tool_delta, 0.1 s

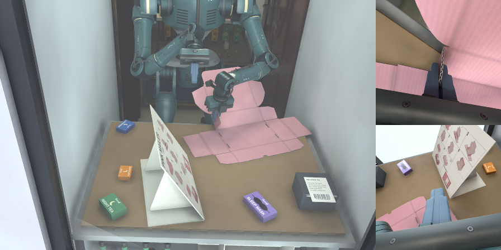R 52 673 1272, 1 57 -82, -100 1 0, 0. L 154 906 1364, -9 98 19, 93 1 37, 2. Base. Camera 1769, 2 57 82, 100 -4 0

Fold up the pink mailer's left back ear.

R499500502500500500501 L476494500504511482498 B500500500
